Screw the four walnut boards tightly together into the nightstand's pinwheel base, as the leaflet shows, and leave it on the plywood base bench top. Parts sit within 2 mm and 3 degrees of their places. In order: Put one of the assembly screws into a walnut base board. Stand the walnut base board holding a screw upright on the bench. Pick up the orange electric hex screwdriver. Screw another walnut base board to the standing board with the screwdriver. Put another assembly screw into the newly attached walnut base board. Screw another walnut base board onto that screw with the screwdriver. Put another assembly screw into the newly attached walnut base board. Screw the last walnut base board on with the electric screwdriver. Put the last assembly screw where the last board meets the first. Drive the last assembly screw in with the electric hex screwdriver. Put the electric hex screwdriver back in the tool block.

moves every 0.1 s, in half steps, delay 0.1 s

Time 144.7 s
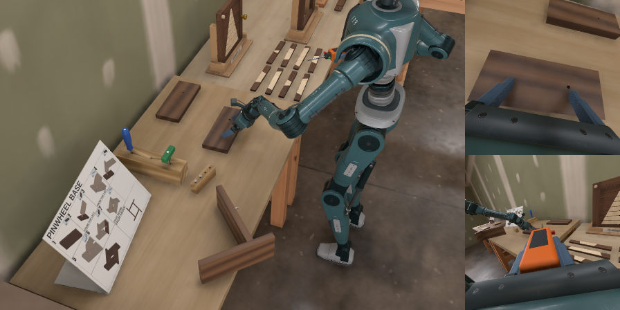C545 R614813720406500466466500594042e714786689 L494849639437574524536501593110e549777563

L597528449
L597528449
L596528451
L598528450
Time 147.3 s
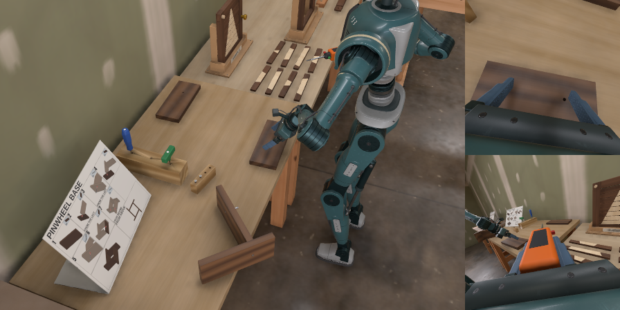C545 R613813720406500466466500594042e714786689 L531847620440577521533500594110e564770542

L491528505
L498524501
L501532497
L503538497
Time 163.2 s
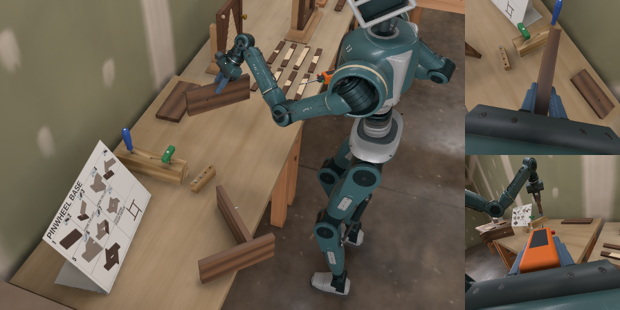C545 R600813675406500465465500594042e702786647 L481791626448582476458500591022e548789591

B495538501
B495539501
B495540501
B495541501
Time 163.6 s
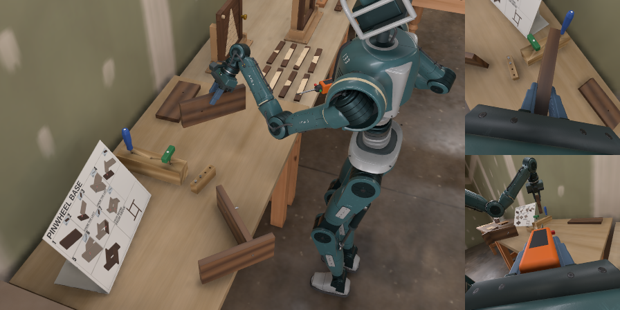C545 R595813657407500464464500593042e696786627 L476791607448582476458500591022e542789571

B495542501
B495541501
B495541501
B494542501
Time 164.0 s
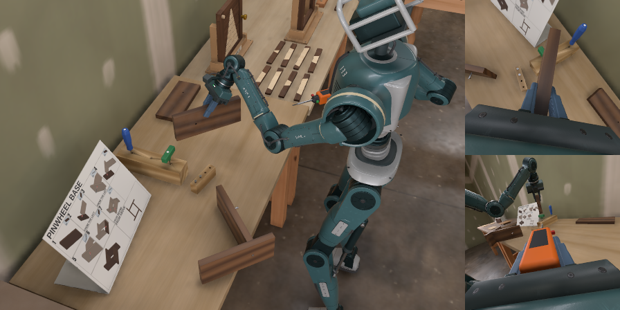C545 R590813640407500464464500593042e691786611 L471791589448582475457500590022e538789553

B494542501
B495541501
B495541501
B495541502
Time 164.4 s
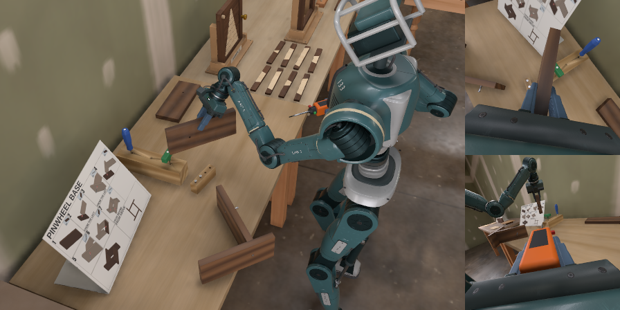C545 R585813623407500464464500593042e687786593 L466791572448582475457500590022e533789536

B494541502
B495540501
B495539501
B495538501
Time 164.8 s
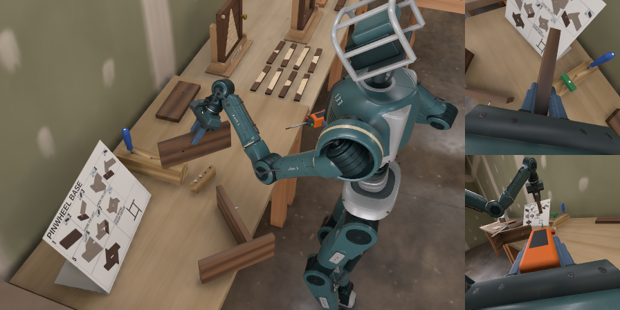C545 R581813608407500464464500593042e683786581 L463791556448582475457500590022e530789523

B495537501
B495536501
B496535501
B496533501
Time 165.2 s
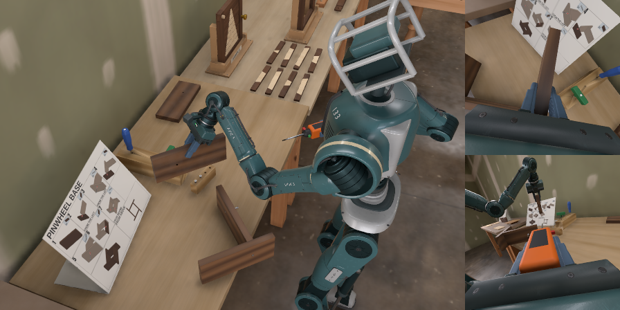C545 R577813592407500463463500593042e679786566 L459791541448582475456500590022e526789507

B496532501
B496531501
B496530501
B496528500
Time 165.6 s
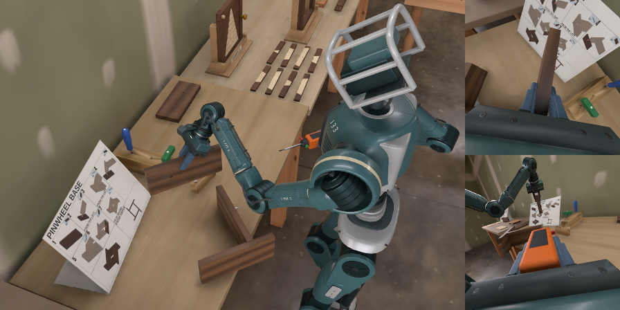C545 R573813578407500463463500593042e675786550 L455791525448582475456500590022e522789490

B497526500
B497524501
B497522501
B497521501
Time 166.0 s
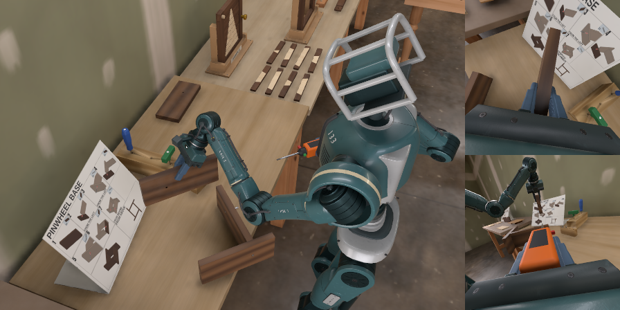C545 R570813567407500463463500593042e672786539 L452791515448582475456500590022e519789480

B498519500
B498517500
B498515500
B498512501
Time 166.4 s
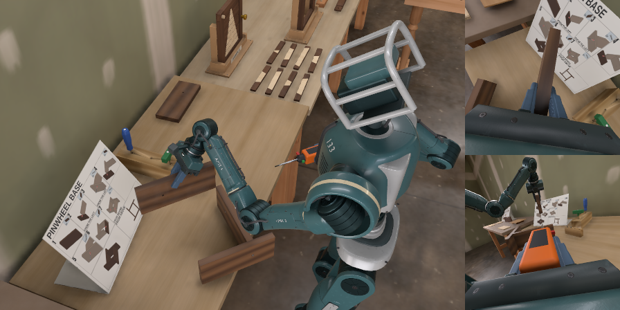C545 R568813561407500463463500593042e670786534 L450791508448582475456500590022e518789474

B499510501
B499508500
B499506500
B499504500
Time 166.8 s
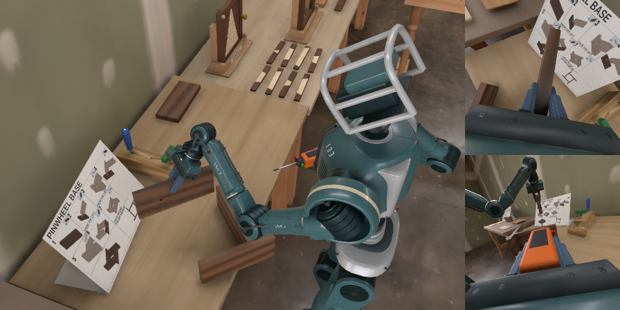C545 R567813557407500463463500593042e669786529 L449791504448582475456500590022e517789469

hold
hold
hold
R487508492 L503516501
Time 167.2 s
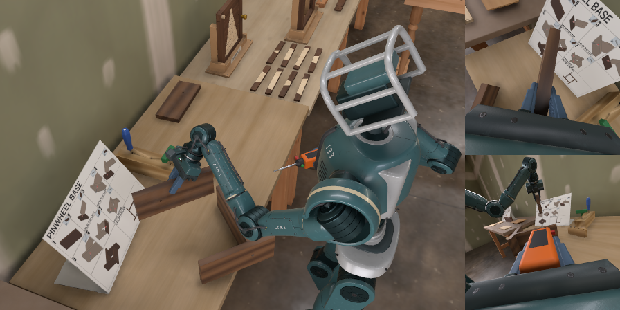C545 R567813556407500463463500593042e669786528 L449791504448582475456500590022e516789469

R469520482500498500500 L504538501
R452532475 L506562500500502500500
R444540469500496500500 L507574502
R441542466 L509584503499502498500
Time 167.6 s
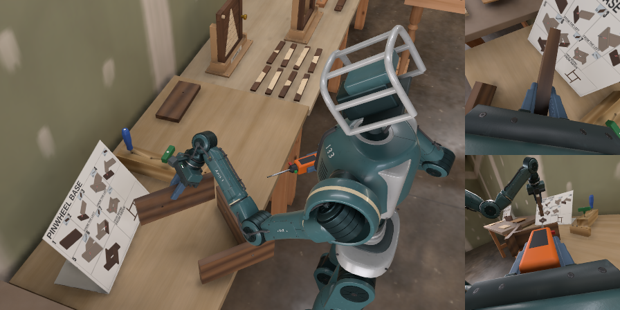C545 R558819551408500461461500592042e664792529 L450803504448582475457500590022e520794466

R441540466500496500500 L509588503499502498500
R451534471 L508586504
R462526478500498500500 L508580504500502500500
R480514490 L507564502
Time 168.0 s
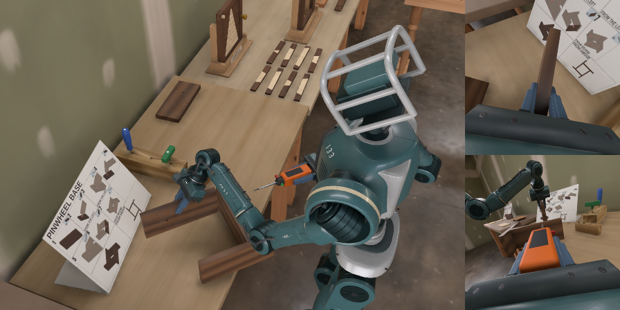C545 R548826546409500459459500591042e658798530 L451819505448582475458500591022e525799463

L507546502502502499500
L504524501
R502498499
hold
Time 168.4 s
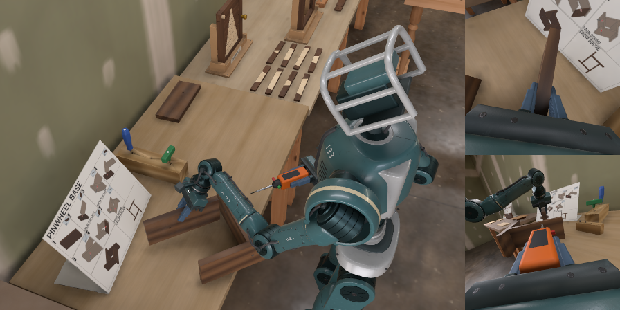C545 R547828545409500459459500591042e656800530 L452828505448582476459500591022e528802461

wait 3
L507506502
L513516502
L520524504499498503500
L523526505
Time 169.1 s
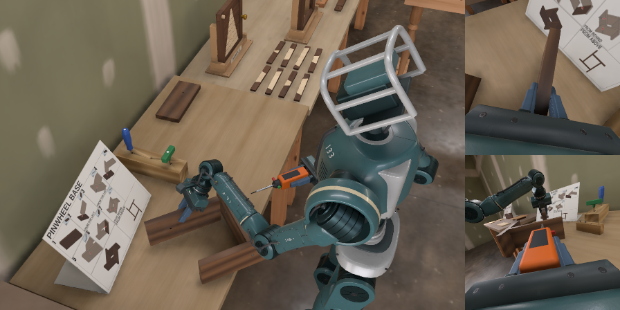C545 R547828545409500459459500591042e656800530 L453830505448582476459500591022e529802461

L521526506
L516522503e518508505
L509514503500498500500
L507512502
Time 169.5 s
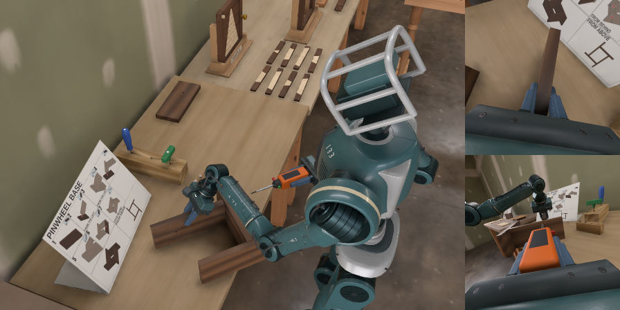C545 R547828545409500459459500591042e656800530 L457836506447581475458500591022e532805461

L505510503
L507510502
L507512502
hold
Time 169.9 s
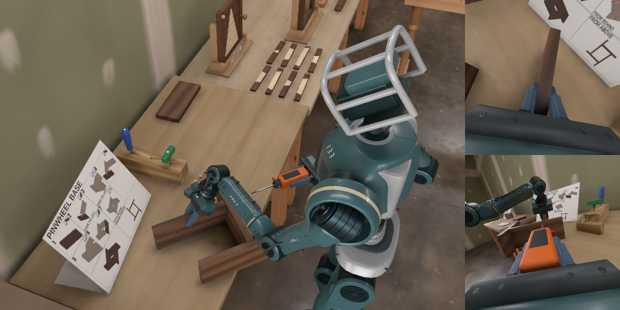C545 R547827545409500459459500591042e656799530 L458837506447581475457500590022e533805462

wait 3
R494514502
R490532501
R484548501
R481554500500502500500
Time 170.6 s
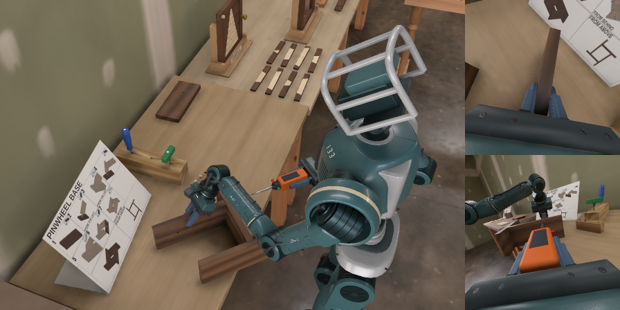C545 R546831545409500459459500591042e654801530 L458837506447581475457500590022e533805462

R479550498
R478540496
R477526495
R481516493
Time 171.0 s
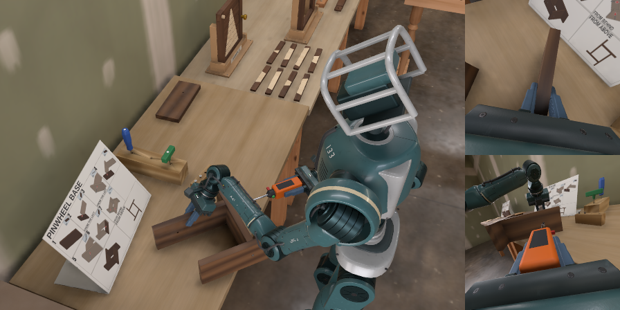C545 R541842544408500460460500592042e646806531 L458837506447581475457500590022e533805462

R488508495
L504512501
hold
hold
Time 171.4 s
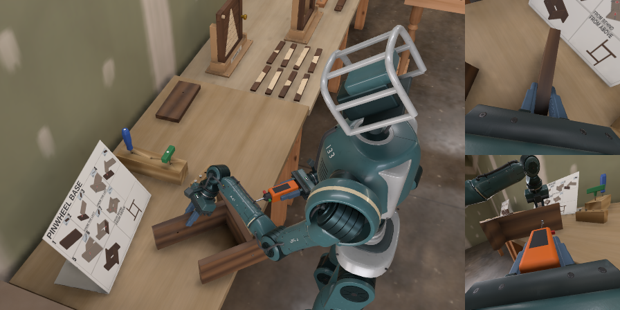C545 R539844543408500460460500592042e645807531 L458837506447581475457500590022e533805462

hold
R494498500
R489500499
R487500498
R489500497
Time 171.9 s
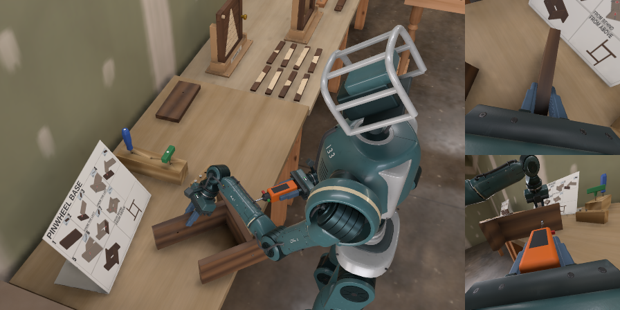C545 R538844543408500460460500592042e644807531 L458837506447581475457500590022e533805462

R491500497
R491500497
R491498497
R492498496
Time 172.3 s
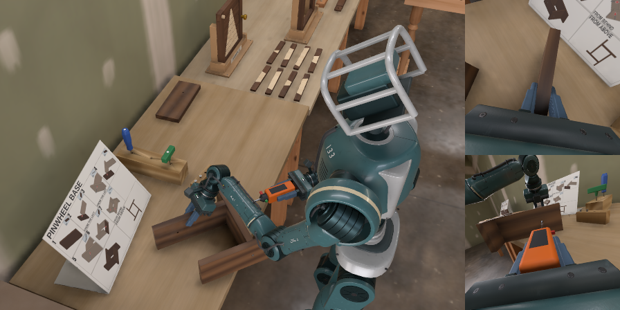C545 R535844543408500460460500592042e643808531 L458837506447581475457500590022e533805462

R492498496
R492496496
R491496497 L507512502
R488496495 L509512503501500497500
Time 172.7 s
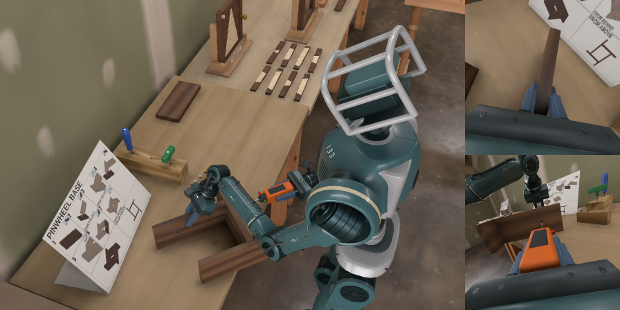C545 R534843542408501460460500592042e643808531 L458837506447581475457500590022e533805462

R488498495 L511512503
R486498494 L514512504503500495500
R483496493 L516512505
R481496491 L519512507
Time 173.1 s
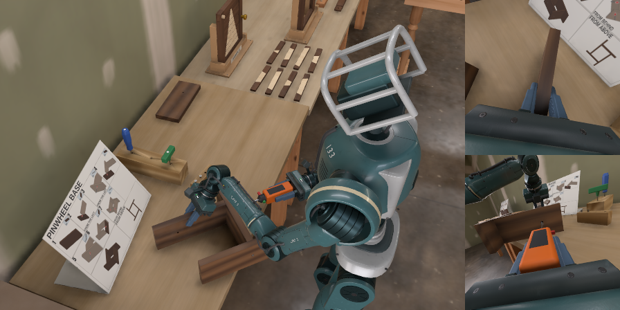C545 R534844542408501460460499592042e642809531 L458837506447581475457500590022e533805462

R480496490
R478496490 L519512509503502495500
hold
R478496490
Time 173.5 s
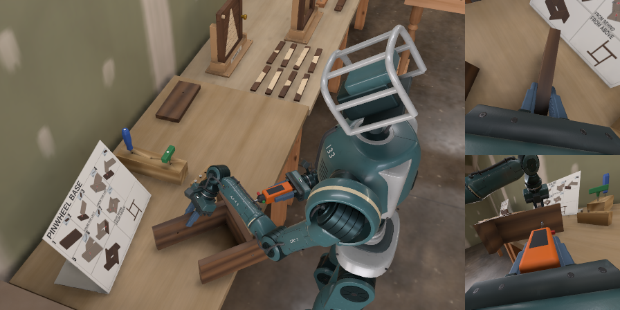C545 R533844542409500460460499591042e642809531 L458837506447581475456500590022e533805462

R478496490
R477496488497502499500 L518512509505502494500
hold
R478498490
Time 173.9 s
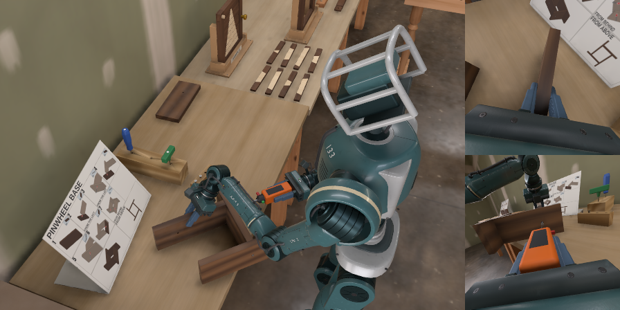C545 R533843541408500460460499592042e641809531 L458837506447581475456500590022e533805462

R478498490
R478498490 L518512511505504496500
R478496490
R476496491
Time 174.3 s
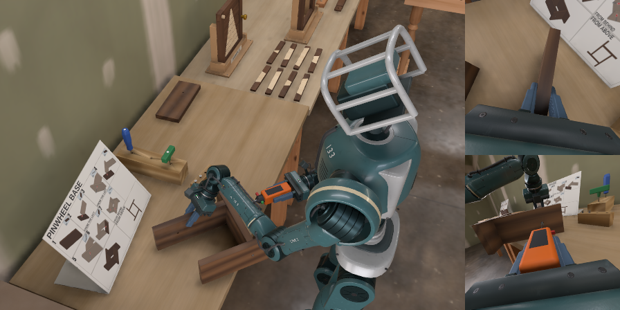C545 R532844541408500460460498591042e641809531 L458837506447581475456499590022e533805462

R476496491
R476498489
hold
R476498489
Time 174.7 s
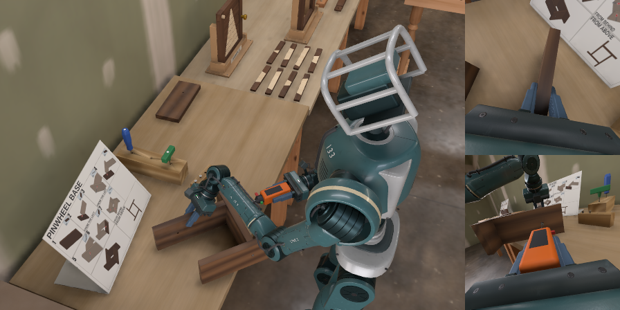C545 R531844541409500460460498591042e640809531 L458837506447581475456499590022e533805462

R476496489
hold
hold
R478498490
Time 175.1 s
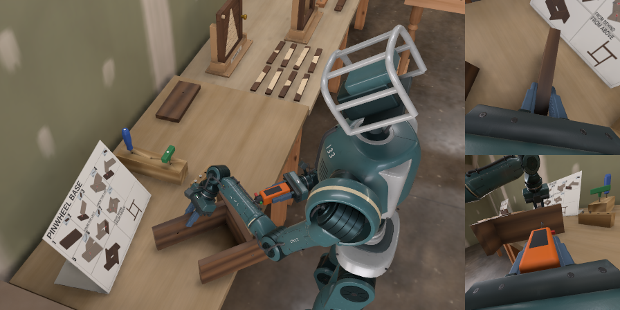C545 R531843540408500460460498591042e640810530 L458837506447581475456499590022e533805462

hold
hold
R481496491
R479496492
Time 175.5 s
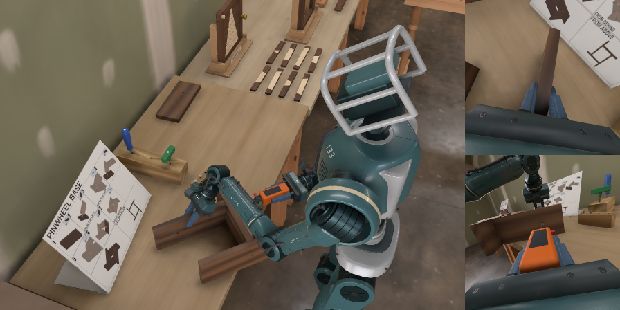C545 R530844540408500460460498591042e640810530 L458837506447581475456500590022e533805462

R479496492 L519512509507504496500
R478498490
R478498490
R478498490 L518512511
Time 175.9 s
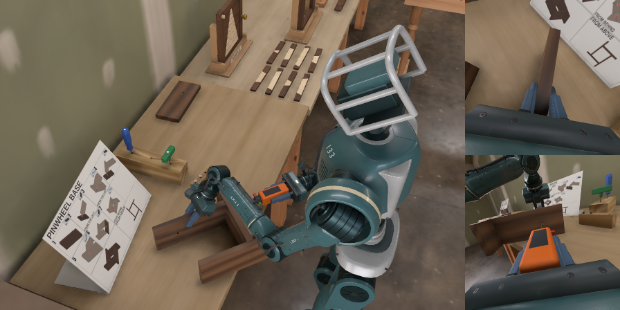C545 R530844540409500459459497591042e639810531 L458837506447581475456499590022e534805461

R478496490
R476496491
hold
R476498491
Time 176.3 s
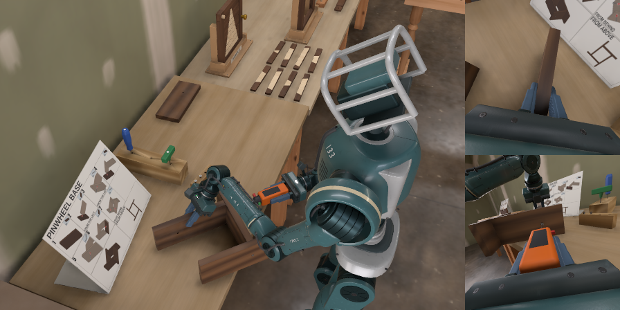C545 R529843540409500459459497591042e639810531 L458837506447581475456499590022e533805462

R476498489 L520512510508504498500
hold
R476496489
R476496489
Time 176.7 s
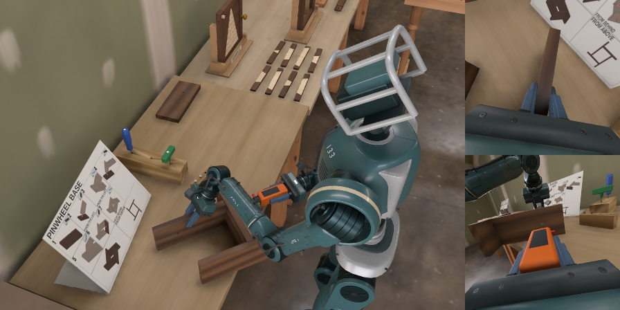C545 R529844539409500459459497591042e639810531 L458837506447581475456498590022e534805461

R474496489
hold
R474498489
hold
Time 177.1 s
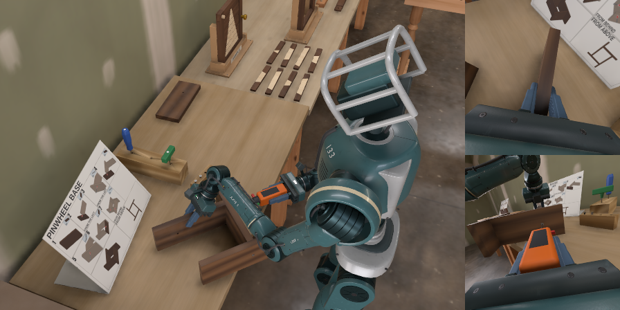C545 R528844539409500459459497591042e638810531 L458837506447581475455499589022e534805461

R473496488
hold
hold
hold
